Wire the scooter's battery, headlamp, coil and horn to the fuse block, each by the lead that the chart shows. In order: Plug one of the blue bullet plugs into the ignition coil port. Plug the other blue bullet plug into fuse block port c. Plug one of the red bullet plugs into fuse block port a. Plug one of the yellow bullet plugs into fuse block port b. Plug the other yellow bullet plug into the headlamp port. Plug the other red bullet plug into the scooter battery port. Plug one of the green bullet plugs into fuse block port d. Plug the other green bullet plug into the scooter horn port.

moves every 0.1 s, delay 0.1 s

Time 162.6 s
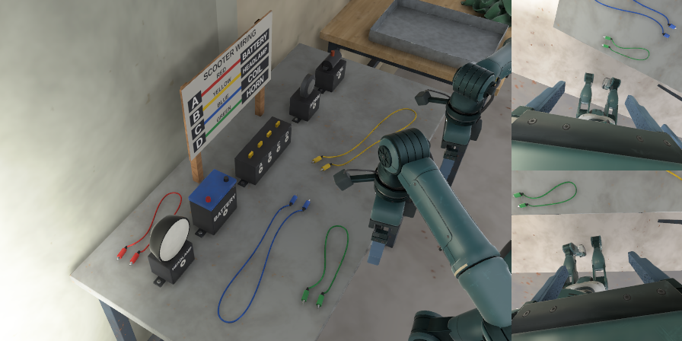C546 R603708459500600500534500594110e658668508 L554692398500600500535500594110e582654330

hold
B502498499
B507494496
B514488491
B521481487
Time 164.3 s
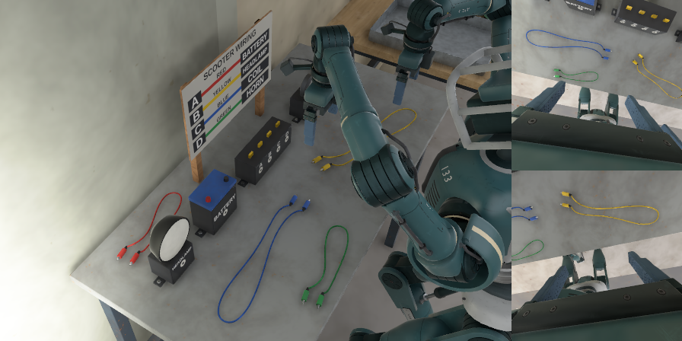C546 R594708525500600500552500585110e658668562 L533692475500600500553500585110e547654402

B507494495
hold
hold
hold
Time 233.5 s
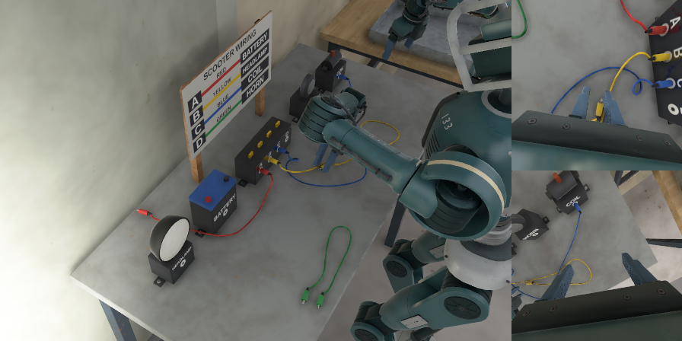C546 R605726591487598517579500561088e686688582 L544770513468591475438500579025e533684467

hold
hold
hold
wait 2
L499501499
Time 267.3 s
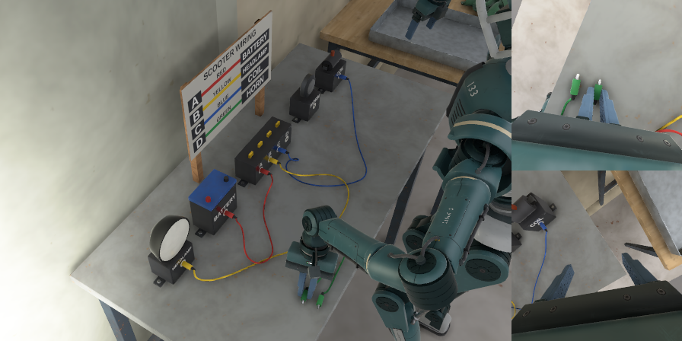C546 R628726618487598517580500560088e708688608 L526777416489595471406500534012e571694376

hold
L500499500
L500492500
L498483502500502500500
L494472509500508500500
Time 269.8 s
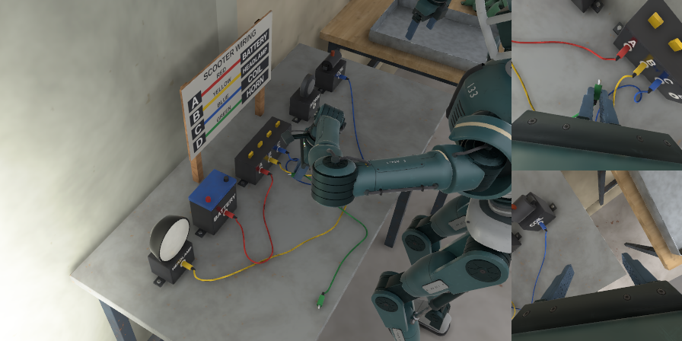C546 R628727618487598517580500560088e708689608 L527762504469595503510500599011e534688434

L516506543501518500500
L513506545501518501500
L508508544500517500500
L501510541500517500500
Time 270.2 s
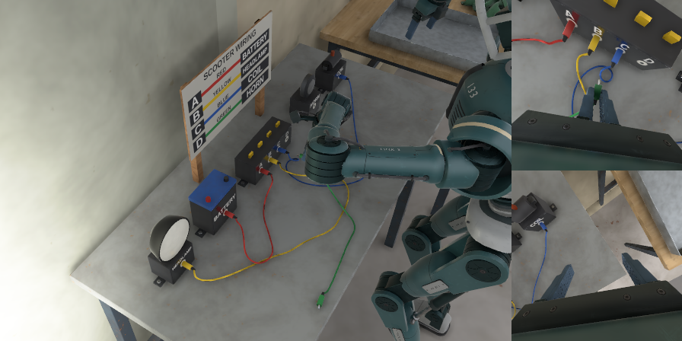C546 R628726618487598517580500560088e708689608 L534765524471595511537500593011e534690450

L493510536501515500500
L490508525501509500500
L490505513501504500500
L494503505
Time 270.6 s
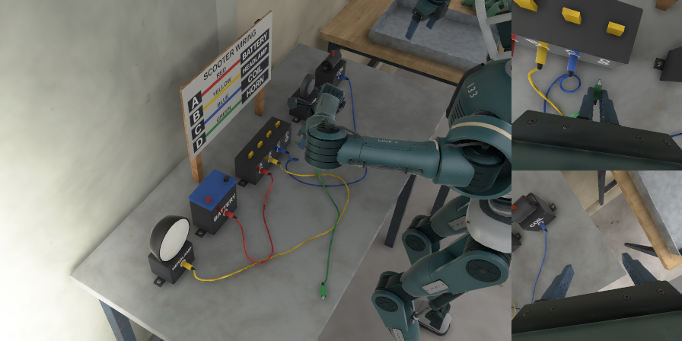C546 R628727618487598517580500560088e708689608 L531769537474595516553500585011e535693458

L498501501
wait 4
L500500499
hold
hold
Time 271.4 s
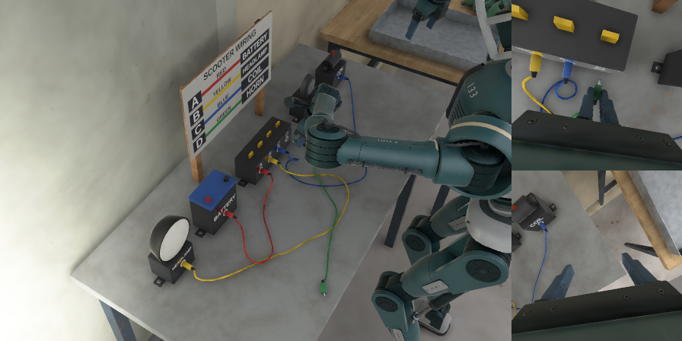C546 R628726618487598517580500560088e708689608 L530769538474595517554499584011e535694458

hold
L497499499499500500500
L494498499
L493499501
L493500503500500501500
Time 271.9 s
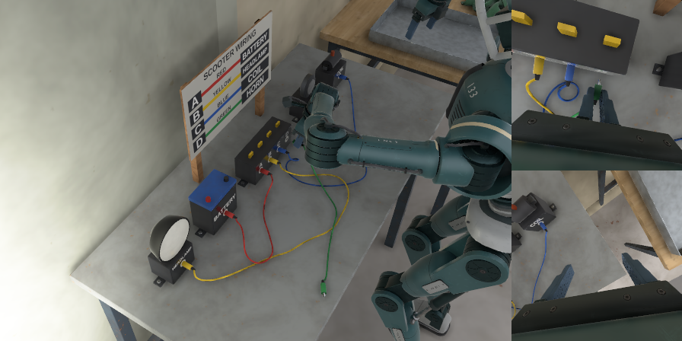C546 R628726618487598517580500560088e708689608 L528769538474595516553500584011e535693458

L495500503
L495500503
L494500504
L494500504
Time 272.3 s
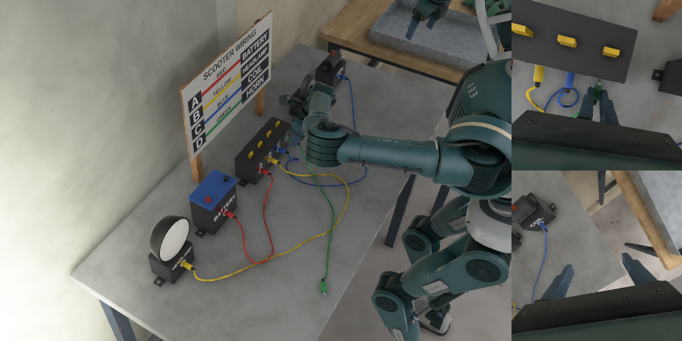C546 R628726618487598517580500560088e708689608 L526769539474595516554501584011e535694459

L493500504
L492500505
L490500506
L489500506
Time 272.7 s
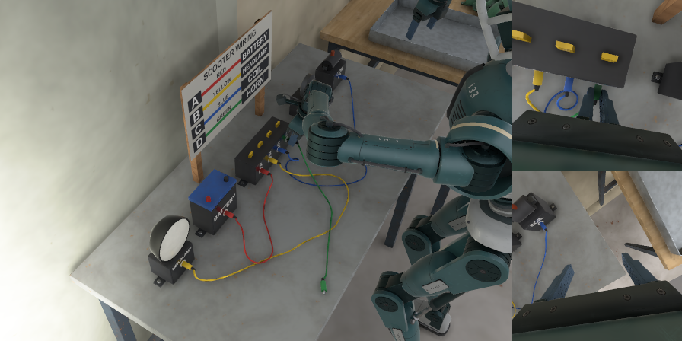C546 R629726618487598517580500560088e708689608 L525769540475596515554501584011e536694460

L491500505e501497503
Re501497500
hold
hold
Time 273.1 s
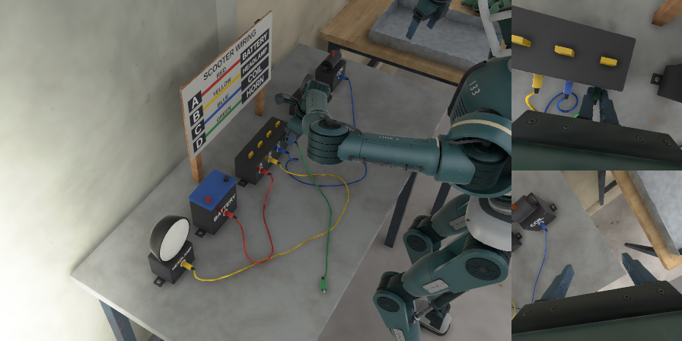C546 R629727618487598517580500560088e709688608 L524769540475596515554501584011e536694461

L497500502
L501500499
L502500499
hold
